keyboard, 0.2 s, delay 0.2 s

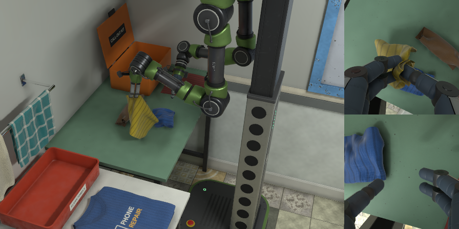R 20 1313 1917, -22 96 -19, 16 23 96, 49, tips 0 -34 145, 12 33 146, -12 33 147. L -171 1146 1665, -18 98 6, -16 -9 98, 0, tips 0 4 142, 12 -8 145, -12 -8 145. Base. Camera 1401, 1 60 80, 100 -1 0

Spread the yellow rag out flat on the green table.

L> d9 f13 s18 l1
